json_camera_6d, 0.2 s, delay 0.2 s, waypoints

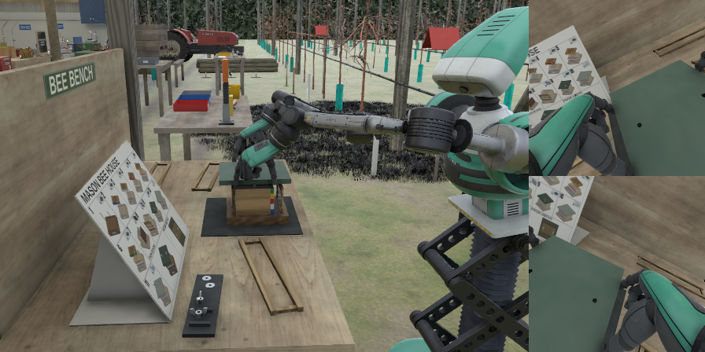R -44 -45 1491, 0 100 6, -100 1 -5, 64, tips 11 -8 123, 15 99 126, 6 43 75, -10 40 66, -21 39 60. L -28 14 1307, -4 85 53, 99 -3 12, 64, tips 11 9 123, 15 -97 126, 6 -44 74, -10 -40 66, -22 -39 60. Base. Camera 547, 0 -95 -30
{"right": {"position": [-0.044, -0.045, 1.491], "rotation": [0.053, 0.061, -0.997, -0.999, 0.006, -0.053], "gripper": 0.064, "thumb": [0.011, -0.008, 0.123], "index": [0.015, 0.099, 0.126], "middle": [0.006, 0.043, 0.075], "ring": [-0.010, 0.040, 0.066], "little": [-0.021, 0.039, 0.060]}, "left": {"position": [-0.028, 0.014, 1.307], "rotation": [-0.112, -0.531, 0.840, 0.993, -0.027, 0.116], "gripper": 0.064, "thumb": [0.011, 0.009, 0.123], "index": [0.015, -0.097, 0.126], "middle": [0.006, -0.044, 0.074], "ring": [-0.010, -0.040, 0.066], "little": [-0.022, -0.039, 0.060]}, "base": [0.000, 0.000, 0.000]}

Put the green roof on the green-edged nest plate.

{"right": {"position": [-0.040, -0.038, 1.479], "rotation": [0.073, 0.042, -0.996, -0.997, 0.008, -0.073], "gripper": 0.050, "thumb": [0.019, -0.007, 0.123], "index": [0.026, 0.089, 0.128], "middle": [0.006, 0.043, 0.075], "ring": [-0.010, 0.040, 0.066], "little": [-0.021, 0.039, 0.060]}, "left": {"position": [-0.026, 0.013, 1.320], "rotation": [-0.076, -0.541, 0.837, 0.996, -0.008, 0.086], "gripper": 0.050, "thumb": [0.022, 0.006, 0.124], "index": [0.024, -0.090, 0.128], "middle": [0.006, -0.044, 0.074], "ring": [-0.010, -0.041, 0.067], "little": [-0.021, -0.040, 0.060]}, "base": [0.000, 0.000, 0.000]}
